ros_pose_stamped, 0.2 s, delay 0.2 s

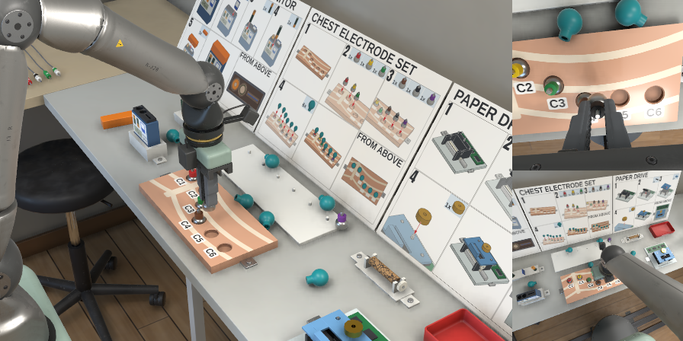R 445 58 916, 0 0 -100, 0 -100 0, 13. Camera -43 -967 1707, 42 73 -55, 86 -51 -2
pose: {position: {x: 0.4454, y: 0.0583, z: 0.9156}, orientation: {x: -1.000, y: 0.000, z: -0.001, w: 0.002}}
gripper: {position: 0.0134}

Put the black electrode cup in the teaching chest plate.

pose: {position: {x: 0.4337, y: 0.0291, z: 0.8954}, orientation: {x: -1.000, y: 0.000, z: 0.000, w: 0.000}}
gripper: {position: 0.0004}
